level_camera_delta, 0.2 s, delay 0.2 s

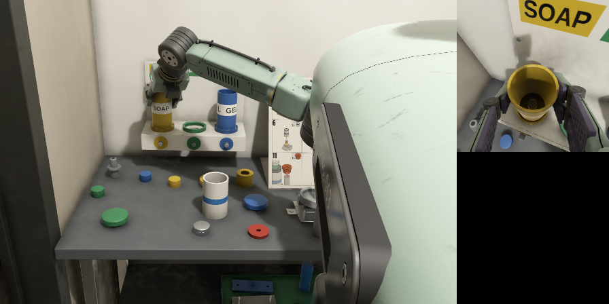R -166 321 1041, -27 68 68, 92 -1 38, 52. Camera 518, 2 41 91, 100 -4 0

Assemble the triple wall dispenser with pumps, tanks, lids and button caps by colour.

R500513501498500500488
